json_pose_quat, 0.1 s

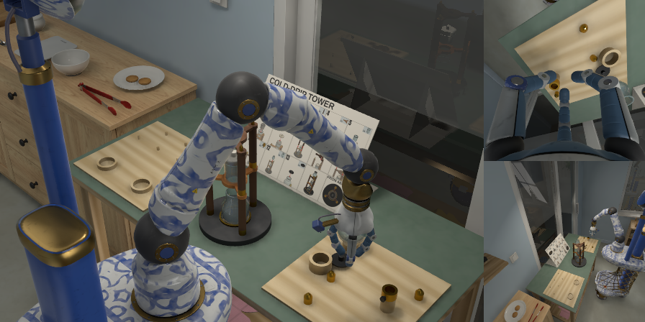R 428 -211 194, 0 1 -100, 82 58 1, 28, tips 0 -23 145, 18 11 145, -19 11 145. Base. Camera -554 -838 1256, 58 58 -57, 70 -72 -1
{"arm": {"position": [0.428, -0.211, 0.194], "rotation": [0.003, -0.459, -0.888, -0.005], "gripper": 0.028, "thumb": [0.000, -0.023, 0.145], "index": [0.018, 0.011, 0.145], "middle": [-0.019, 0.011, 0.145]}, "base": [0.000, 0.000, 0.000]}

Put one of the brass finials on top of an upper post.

{"arm": {"position": [0.413, -0.187, 0.155], "rotation": [0.002, -0.385, -0.923, -0.004], "gripper": 0.023, "thumb": [0.000, -0.022, 0.146], "index": [0.017, 0.010, 0.144], "middle": [-0.018, 0.010, 0.144]}}
